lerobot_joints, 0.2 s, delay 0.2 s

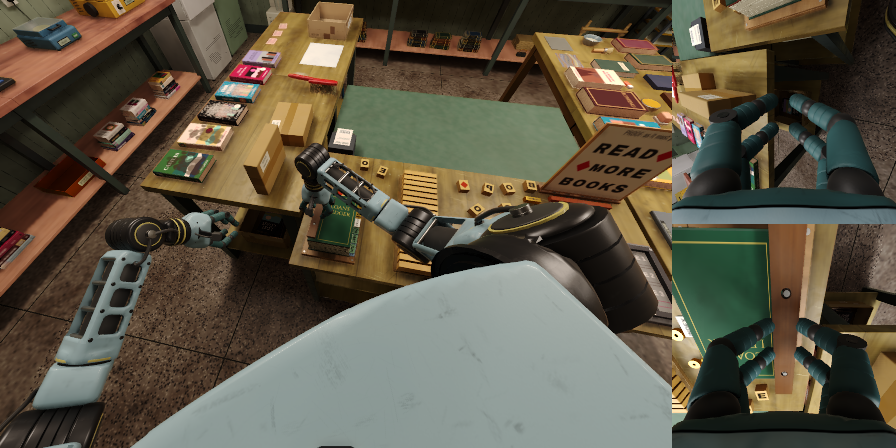R joints 25 16 -26 84 24 -100 -27, 494 -188 119, 0 0 -100, 64 77 0, 19, tips 19 -16 130, 19 19 130, -19 18 130, -19 -17 130. L joints 27 29 -37 95 -123 67 169, 525 75 188, 27 -54 -80, -63 52 -57, 11, tips 19 13 131, 19 -14 131, -19 -14 131, -19 14 131. Torso joints 916. Base. Head -30 60. Camera 112 -33 739, 43 -25 -87, -50 -87 0
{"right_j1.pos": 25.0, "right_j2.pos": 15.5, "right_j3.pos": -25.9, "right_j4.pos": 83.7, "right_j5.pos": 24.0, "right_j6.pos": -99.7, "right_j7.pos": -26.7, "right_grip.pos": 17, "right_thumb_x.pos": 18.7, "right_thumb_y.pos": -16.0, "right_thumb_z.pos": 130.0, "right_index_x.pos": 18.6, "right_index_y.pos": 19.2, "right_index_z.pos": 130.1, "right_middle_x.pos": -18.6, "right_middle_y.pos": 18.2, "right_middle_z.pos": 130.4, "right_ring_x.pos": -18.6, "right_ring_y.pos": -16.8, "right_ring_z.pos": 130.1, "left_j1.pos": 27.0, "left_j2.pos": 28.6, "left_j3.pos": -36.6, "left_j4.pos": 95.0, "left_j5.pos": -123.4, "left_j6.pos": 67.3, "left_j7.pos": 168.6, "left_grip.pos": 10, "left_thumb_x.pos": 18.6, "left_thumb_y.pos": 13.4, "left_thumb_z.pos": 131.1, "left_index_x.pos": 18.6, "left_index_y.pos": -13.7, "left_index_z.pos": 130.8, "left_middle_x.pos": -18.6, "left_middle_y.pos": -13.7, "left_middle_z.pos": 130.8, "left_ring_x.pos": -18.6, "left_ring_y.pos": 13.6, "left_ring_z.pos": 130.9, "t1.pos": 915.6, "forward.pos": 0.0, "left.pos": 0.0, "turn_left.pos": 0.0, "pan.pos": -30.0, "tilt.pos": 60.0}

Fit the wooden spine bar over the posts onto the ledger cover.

{"right_j1.pos": 24.6, "right_j2.pos": 15.3, "right_j3.pos": -26.2, "right_j4.pos": 82.1, "right_j5.pos": 23.6, "right_j6.pos": -97.9, "right_j7.pos": -27.0, "right_grip.pos": 4, "right_thumb_x.pos": 18.7, "right_thumb_y.pos": 10.4, "right_thumb_z.pos": 116.8, "right_index_x.pos": 18.6, "right_index_y.pos": -23.4, "right_index_z.pos": 100.3, "right_middle_x.pos": -18.6, "right_middle_y.pos": -24.5, "right_middle_z.pos": 98.6, "right_ring_x.pos": -18.6, "right_ring_y.pos": 24.0, "right_ring_z.pos": 102.2, "left_j1.pos": 27.0, "left_j2.pos": 28.6, "left_j3.pos": -36.6, "left_j4.pos": 95.1, "left_j5.pos": -123.4, "left_j6.pos": 67.3, "left_j7.pos": 168.6, "left_grip.pos": 10, "left_thumb_x.pos": 18.6, "left_thumb_y.pos": 13.6, "left_thumb_z.pos": 131.2, "left_index_x.pos": 18.6, "left_index_y.pos": -13.8, "left_index_z.pos": 131.3, "left_middle_x.pos": -18.6, "left_middle_y.pos": -13.9, "left_middle_z.pos": 131.3, "left_ring_x.pos": -18.6, "left_ring_y.pos": 13.7, "left_ring_z.pos": 131.3, "t1.pos": 915.6, "forward.pos": 0.0, "left.pos": -0.1, "turn_left.pos": 0.0, "pan.pos": -30.0, "tilt.pos": 60.0}
